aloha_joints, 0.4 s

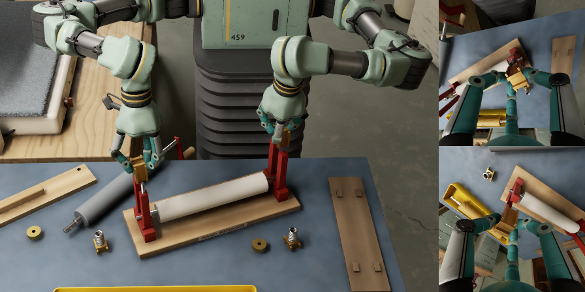R joints 108 44 -93 93 -120 111 83, 557 -257 224, 17 2 -98, -34 94 -4, 18, tips 0 -30 147, 9 7 144, -7 7 144. L joints 95 17 -74 93 -123 133 142, 450 30 211, -17 -6 -98, -36 93 1, 21, tips 0 30 146, 11 -7 144, -11 -7 145. Torso joints 400. Base. Camera 1491 -125 1148, -73 2 -68, 2 100 1
[1.659, 0.299, -1.299, 1.625, -2.145, 2.323, 2.483, 0.15, 0.000, 0.030, 0.146, 0.011, -0.007, 0.144, -0.011, -0.007, 0.145, 1.884, 0.775, -1.622, 1.623, -2.088, 1.942, 1.443, 0.13, 0.000, -0.030, 0.147, 0.009, 0.007, 0.144, -0.007, 0.007, 0.144, 0.400, 0.000, 0.000, 0.000]

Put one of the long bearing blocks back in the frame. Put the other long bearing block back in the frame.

[1.659, 0.301, -1.297, 1.628, -2.145, 2.323, 2.485, 0.04, 0.000, 0.020, 0.143, 0.012, -0.002, 0.143, -0.011, 0.000, 0.143, 1.858, 0.783, -1.617, 1.640, -2.096, 1.920, 1.464, 0.02, 0.000, -0.019, 0.143, 0.007, 0.002, 0.142, -0.006, 0.000, 0.142, 0.400, 0.000, 0.000, 0.000]
